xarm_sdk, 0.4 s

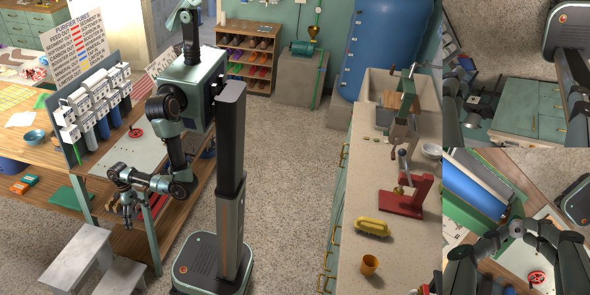R 418 -645 231, 0 0 -100, -73 68 0, 17, tips 0 -18 146, 12 17 147, -12 16 147. L 223 312 77, -36 17 -92, -5 -99 -16, 126, tips 0 75 145, 12 -74 147, -12 -74 147. Base. Camera -485 1157 1293, 27 -74 -62, -94 -34 -1
right.set_servo_cartesian([417.9, -644.8, 230.7, 179.9, 0.1, -133.1])
right.set_gripper_position(117)
right.move_thumb(0.0, -17.8, 145.7)
right.move_index(11.5, 17.0, 146.6)
right.move_middle(-11.5, 16.3, 146.7)
left.set_servo_cartesian([223.1, 312.1, 76.7, -170.2, 21.5, 0.6])
left.set_gripper_position(850)
left.move_thumb(0.0, 75.1, 145.4)
left.move_index(11.5, -74.1, 146.5)
left.move_middle(-11.5, -74.1, 146.5)
base.move(0.0, 0.0, 0.0)

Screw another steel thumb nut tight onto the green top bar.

right.set_servo_cartesian([416.7, -645.9, 227.8, 179.9, 0.0, -185.9])
right.set_gripper_position(111)
right.move_thumb(0.0, -17.3, 145.7)
right.move_index(11.5, 16.4, 146.6)
right.move_middle(-11.5, 16.1, 146.8)
left.set_servo_cartesian([223.7, 311.2, 76.8, -170.2, 21.5, 0.6])
